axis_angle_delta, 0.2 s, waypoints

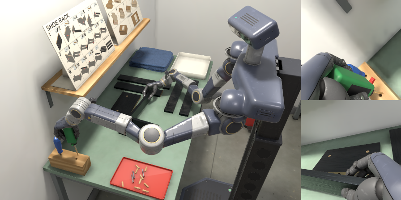R 568 -278 47, 7 84 -54, 100 -6 4, 9, tips 18 36 124, 25 60 125, 3 60 124, -13 60 121, -27 60 109. L 731 324 233, -2 4 -100, -98 17 2, 33, tips 29 -23 123, 21 -73 126, 4 -67 125, -12 -59 120, -28 -67 109. Base. Camera 131 1002 1093, 24 -75 -62, -95 -31 0

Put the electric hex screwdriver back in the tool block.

right position: -0.3 0.5 -1.3; rotation: 0.05 1.00 0.06 1.8; gripper: 0.0; thumb: 0.5 4.8 -3.2; index: -0.6 -2.4 -1.1; middle: 0.1 -1.4 -0.6; ring: 0.1 -0.6 -0.2; little: 0.0 -0.2 0.0
left position: 0.7 -0.1 0.0; rotation: -0.33 -0.71 0.62 0.3; gripper: 1.8; thumb: -0.1 -4.7 -2.3; index: -0.1 3.3 -1.1; middle: 0.1 1.4 -0.6; ring: 0.0 -0.5 0.1; little: 0.0 0.0 0.0
base: 0.0 0.0 0.0
